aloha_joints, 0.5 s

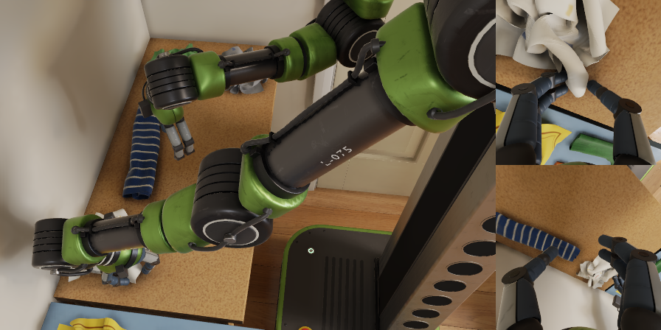R joints -34 7 95 -40 -95 -102, 479 -37 926, 0 0 -100, -64 77 0, 60, tips 0 -39 145, 12 37 147, -12 38 146. L joints 3 29 37 18 -104 17, 529 200 781, 0 -10 -100, -91 -40 4, 27, tips 0 22 146, 12 -23 147, -12 -23 147. Torso joints 744. Base. Camera 223 535 1697, 10 -56 -82, -99 -14 -3
[0.056, 0.506, 0.644, 0.314, -1.822, 0.298, 0.22, 0.000, 0.022, 0.146, 0.012, -0.023, 0.147, -0.012, -0.023, 0.147, -0.594, 0.117, 1.658, -0.697, -1.666, -1.777, 0.47, 0.000, -0.039, 0.145, 0.012, 0.037, 0.147, -0.012, 0.038, 0.146, 0.744, 0.000, 0.000, 0.000]

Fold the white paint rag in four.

[0.060, 0.536, 0.595, 0.310, -1.804, 0.288, 0.06, 0.000, 0.010, 0.146, 0.012, -0.014, 0.147, -0.012, -0.014, 0.147, -0.594, 0.117, 1.658, -0.697, -1.666, -1.777, 0.47, 0.000, -0.039, 0.145, 0.012, 0.038, 0.147, -0.012, 0.038, 0.146, 0.744, 0.000, 0.000, 0.000]
